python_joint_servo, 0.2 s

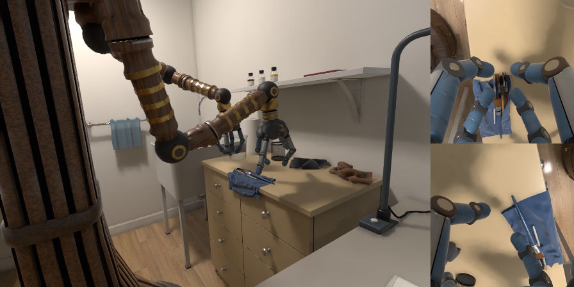R joints -52 18 51 106 -15 -110 -116, 632 -147 242, 12 1 -99, -37 93 -4, 50, tips 0 -37 178, 146 0 158, 0 32 178, -143 0 161. L joints 42 79 -116 108 64 -68 -60, 613 149 245, 10 0 -99, 71 70 7, 40, tips 0 30 179, 30 0 179, 0 -30 179, -30 0 178. Torso joints 464. Base. Camera 0 -781 494, 48 86 -18, 86 -50 -7
right.servo_j([-0.916, 0.322, 0.898, 1.855, -0.260, -1.916, -2.027])
right.gripper.move(0.050)
right.move_thumb(0.000, -0.037, 0.178)
right.move_index(0.146, 0.000, 0.158)
right.move_middle(0.000, 0.032, 0.178)
right.move_ring(-0.143, 0.000, 0.161)
left.servo_j([0.730, 1.372, -2.019, 1.893, 1.115, -1.191, -1.054])
left.gripper.move(0.040)
left.move_thumb(0.000, 0.030, 0.179)
left.move_index(0.030, 0.000, 0.179)
left.move_middle(0.000, -0.030, 0.179)
left.move_ring(-0.030, 0.000, 0.178)
torso.move(0.464)
base.move(0.000, 0.000, 0.000)

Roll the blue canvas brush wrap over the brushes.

right.servo_j([-0.923, 0.333, 0.903, 1.844, -0.266, -1.918, -1.981])
right.gripper.move(0.046)
right.move_thumb(0.000, -0.032, 0.178)
right.move_middle(0.000, 0.030, 0.177)
right.move_ring(-0.146, 0.000, 0.157)
left.gripper.move(0.041)
left.move_thumb(0.000, 0.031, 0.179)
left.move_middle(0.000, -0.029, 0.179)
